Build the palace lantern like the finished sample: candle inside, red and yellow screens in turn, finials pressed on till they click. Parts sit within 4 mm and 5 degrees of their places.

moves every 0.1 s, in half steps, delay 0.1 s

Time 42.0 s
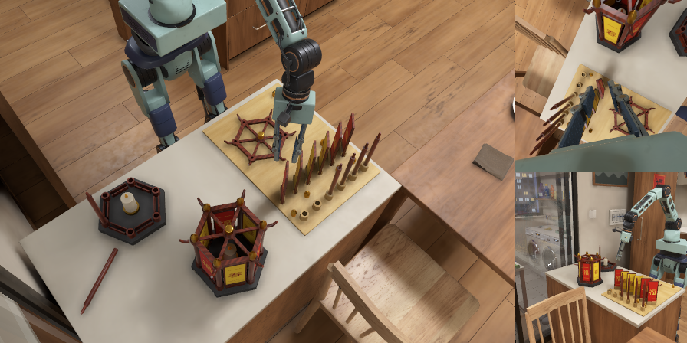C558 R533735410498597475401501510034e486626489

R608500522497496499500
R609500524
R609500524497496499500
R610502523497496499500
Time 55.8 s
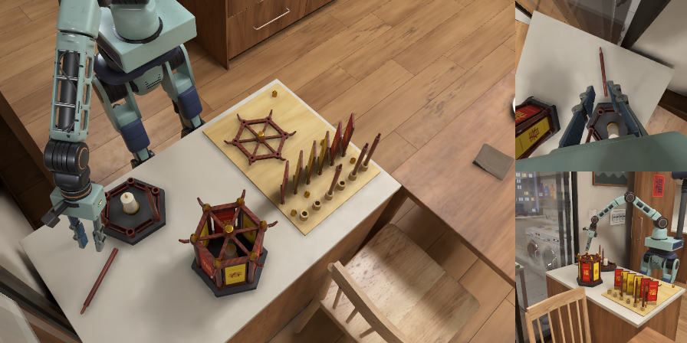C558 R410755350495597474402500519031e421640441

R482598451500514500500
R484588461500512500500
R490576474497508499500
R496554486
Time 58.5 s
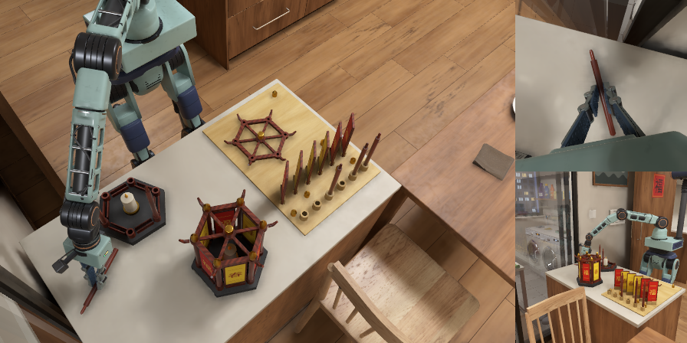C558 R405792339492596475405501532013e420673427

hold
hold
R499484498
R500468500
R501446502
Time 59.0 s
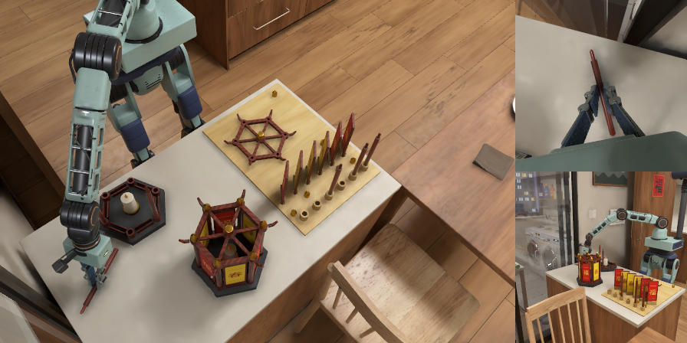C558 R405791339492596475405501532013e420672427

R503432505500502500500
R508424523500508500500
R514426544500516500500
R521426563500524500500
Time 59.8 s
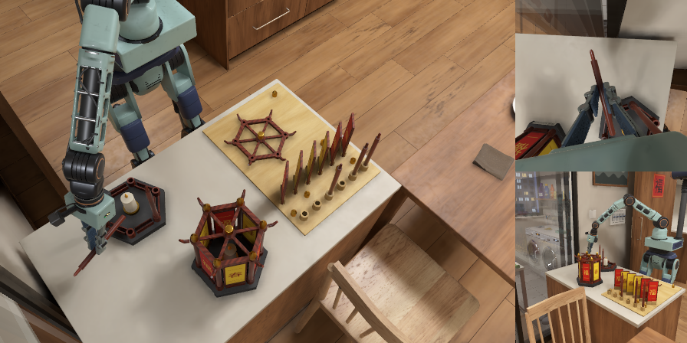C558 R411761356488596476414502551013e431641441

R527426576502528499500
R524426575502528499500
R525428577503528501500
R531436580503530501500
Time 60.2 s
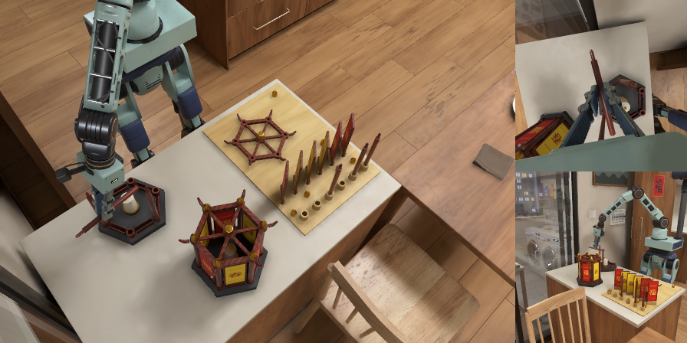C558 R416745372484596479426502567013e440626456

R537450584503534501500
R542480584503536501500
R549514581503536501500
R552546573503532501500
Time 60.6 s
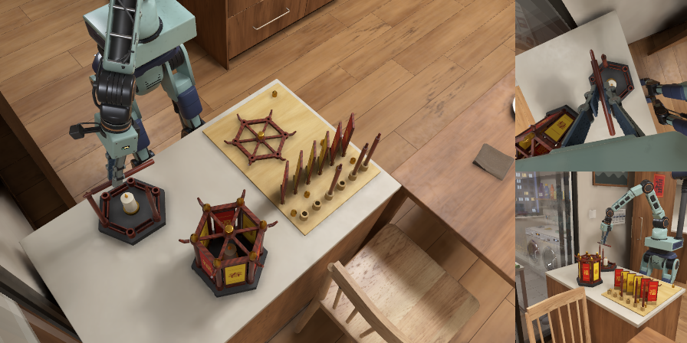C558 R424735390479597484444502583013e447617472

R552564564500530500500
R550574560500528500500
R550576560500526500500
R550578560501528497500
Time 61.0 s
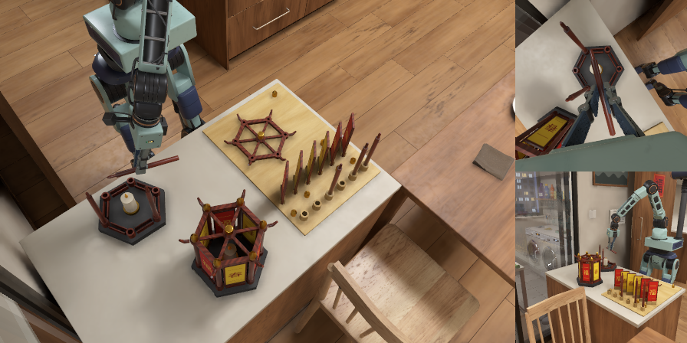C558 R435748405476596490465501594013e458620475

R551576558499528498500
R550574558500526500500
R550574558502526499500
R550576558501528497500
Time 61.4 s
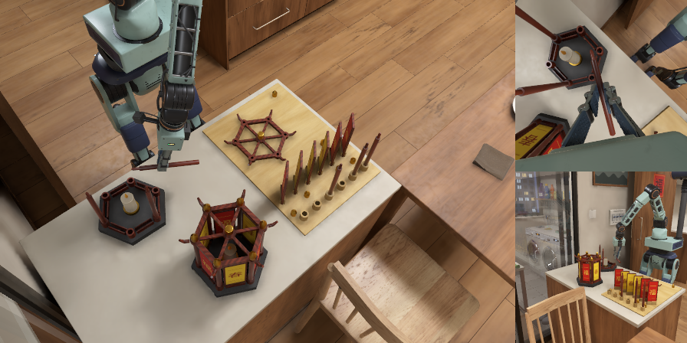C558 R446764418474596495485501599013e470628475

R548576555499526498500
R538572544499520498500
R524562527499512498500
R510548513
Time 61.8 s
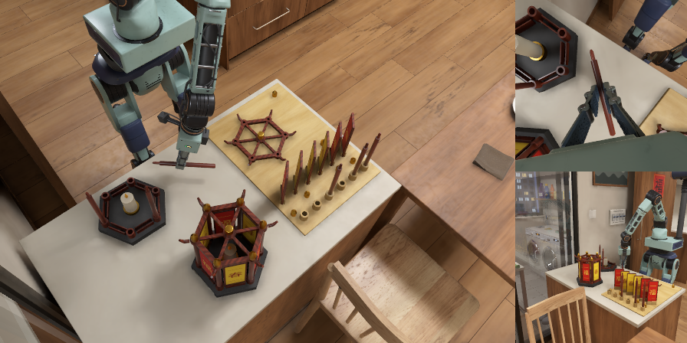C558 R456781430474597500503501600013e480639475

R503532505
R500516500
R500506500
hold
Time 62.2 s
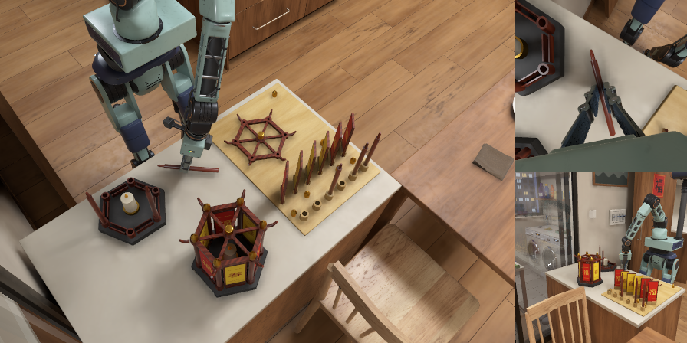C558 R457789431475597500506501600013e483644472

hold
R501500497
hold
R500500500
hold
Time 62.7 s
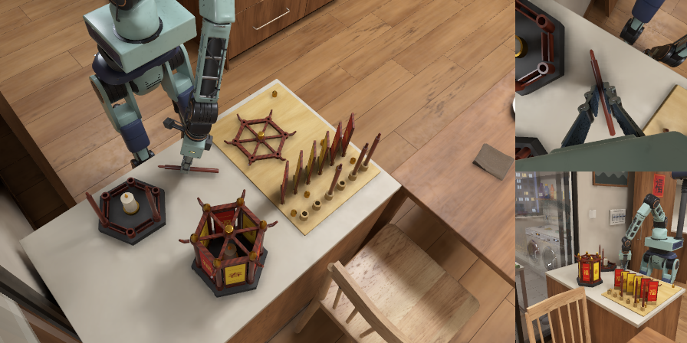C558 R457789431475597500506501600013e483644472

hold
hold
R498504501
R499510503
R499514503
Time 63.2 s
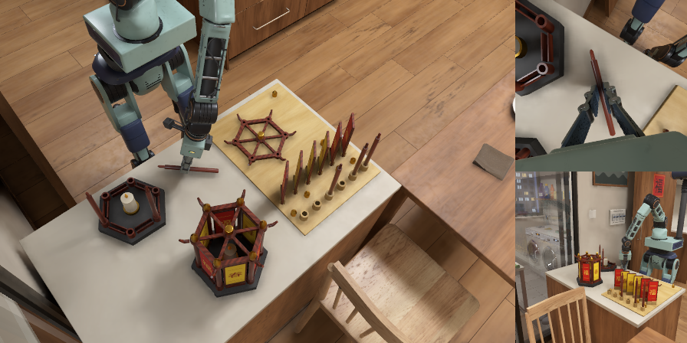C558 R457789432475597500505501600013e483644472

R499514503
R498514505
R498512505500500500517
hold
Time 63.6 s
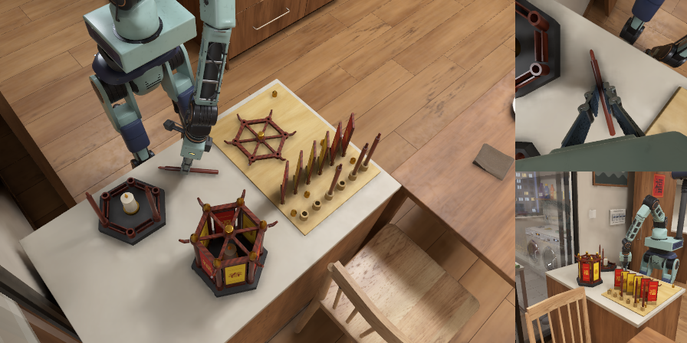C558 R456792432475597500506501600013e483646471

R500504500
hold
hold
hold
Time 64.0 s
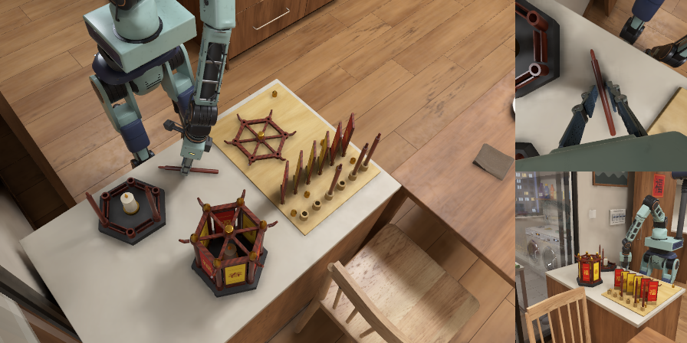C558 R456793432475597500506501600029e483647470

R500488500
R500470500
R500450500
R499440503502502499500
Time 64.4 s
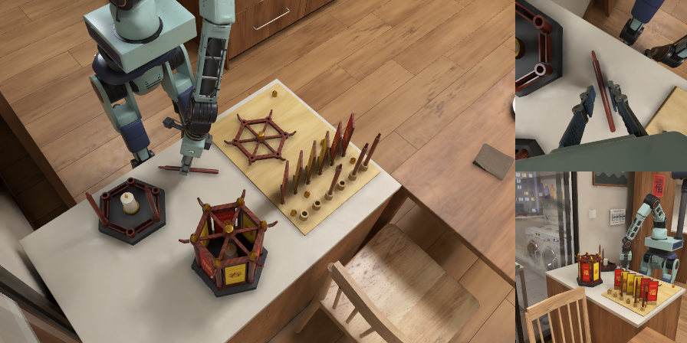C558 R456788432475597500505501600030e483644472

R498452501501502493500
R494472501500500487500
R487490501500500476500
R486500502498500468500
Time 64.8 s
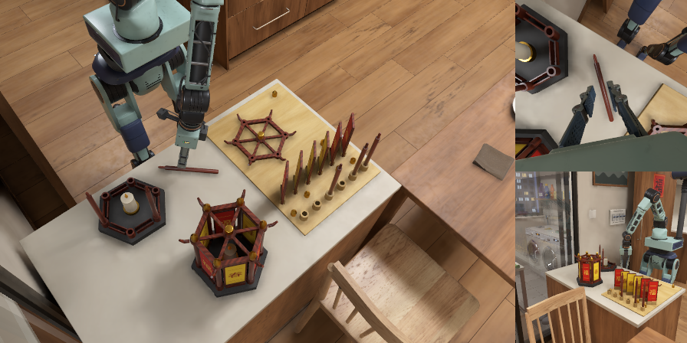C558 R456780433482598500506501600030e476635474

R487500501499500465500
R487500501500500467500e364472436
R489500501499500470500e364484445
R489500501500500471500e358494452
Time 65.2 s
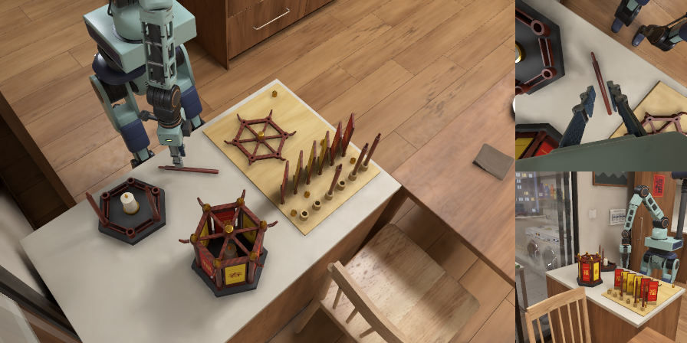C558 R453780433506600499506501600030e450626460

R487500501500500471500e350504458
R487500501499500470500e345516467
R489500501499500470500e343526476
R487500501499500470500e346534488
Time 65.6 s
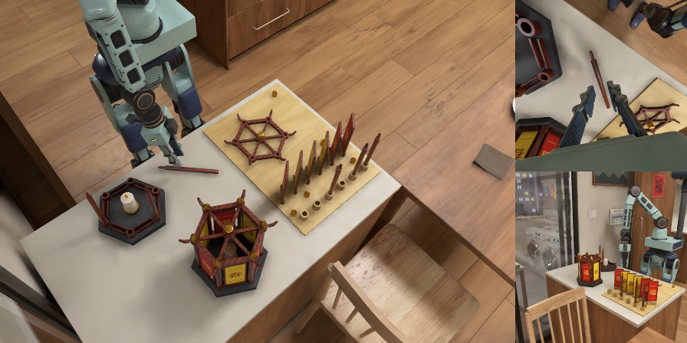C558 R450779433527596498506500600030e419627451

R487500501499500465500e343546499
R485498501497502461500e343556510
R482498500497502460500e363560518
R483498501497500460500e386560520
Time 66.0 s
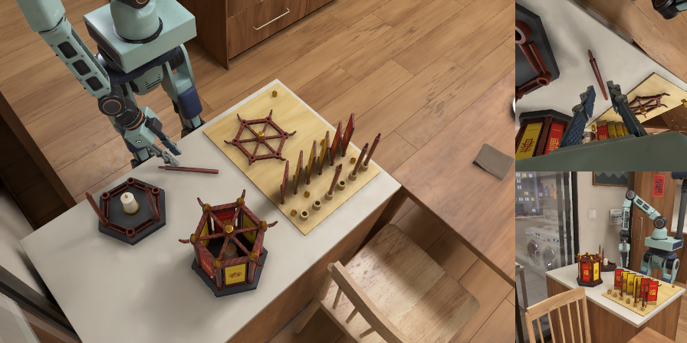C558 R447779433550587497506500600030e387636451

R484500503499500461500e407560519
R484500503499500461500e422562517
R484500503497500461500
R484498503497500461500
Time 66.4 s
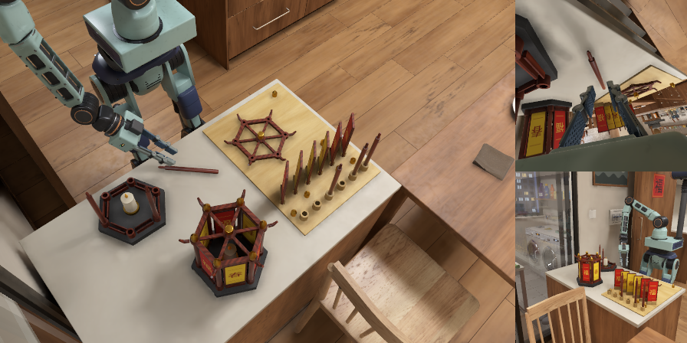C558 R444779433573568496506500600030e366649455

R486500502498500463500
R487504501499500470500
R492516502499500478500
R494530501500500487500
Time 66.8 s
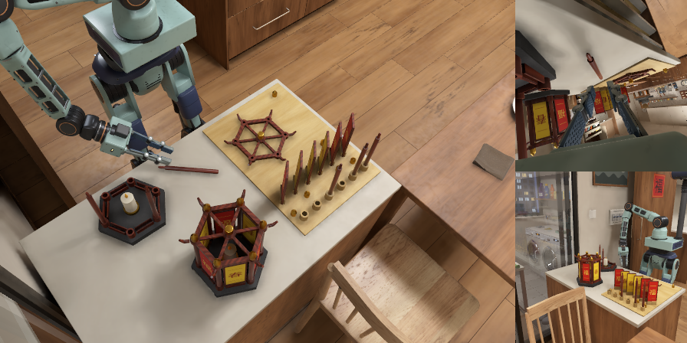C558 R441779434588548495506500600030e355663457

R497534499499500494500
R500530500499500498500
R500520500
R500508500
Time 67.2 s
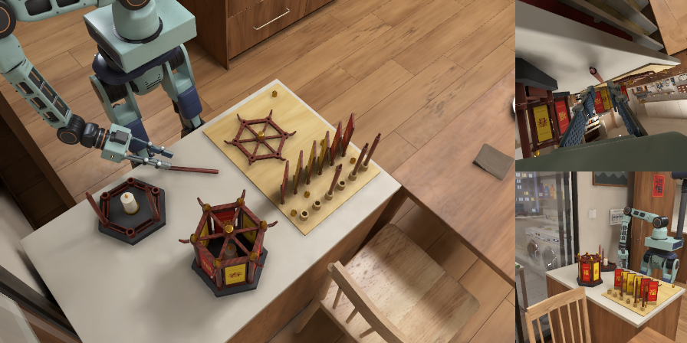C558 R440786434590543495506500600030e352673456

R500502500
hold
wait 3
R496508495
R494518492498500501500
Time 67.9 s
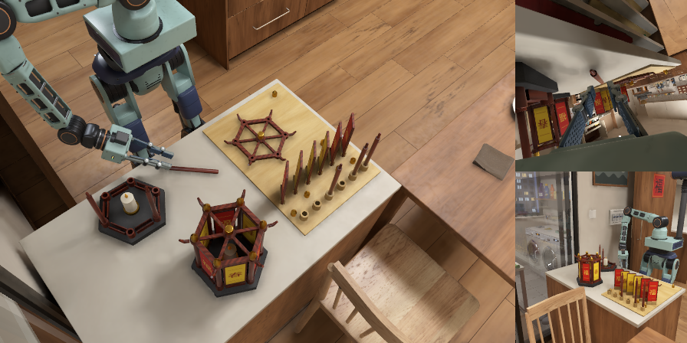C558 R440786434590544495506500600030e352674456

R497524495
R499526498
R500522500
R500516500
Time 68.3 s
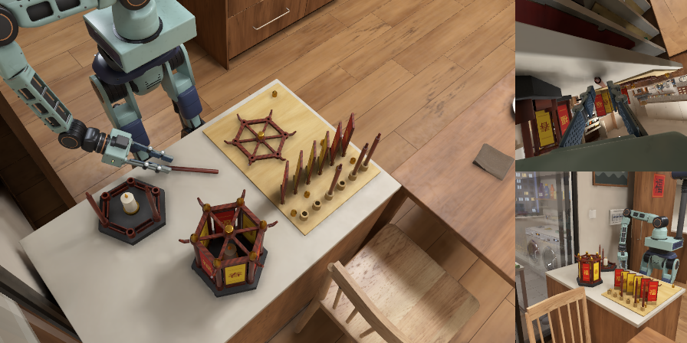C558 R440791433590544495506500600030e352678455

hold
hold
R500500500501500502478
hold
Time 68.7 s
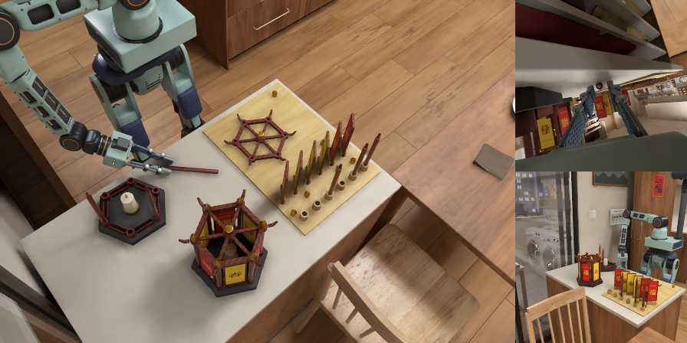C558 R440793433590544495506500600030e352680455

R500500500500500500500
hold
hold
hold
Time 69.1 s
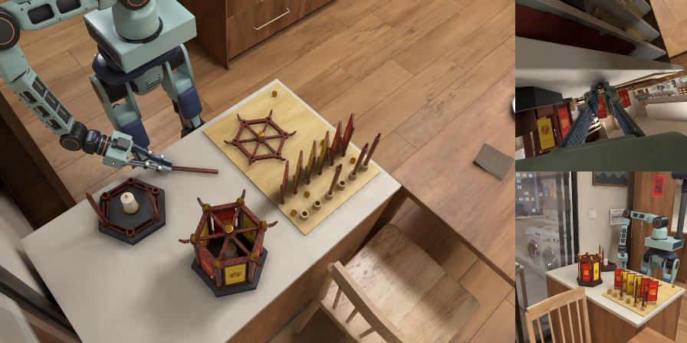C558 R440793433589544495506500600013e352680455

hold
hold
R500484500
R500466500
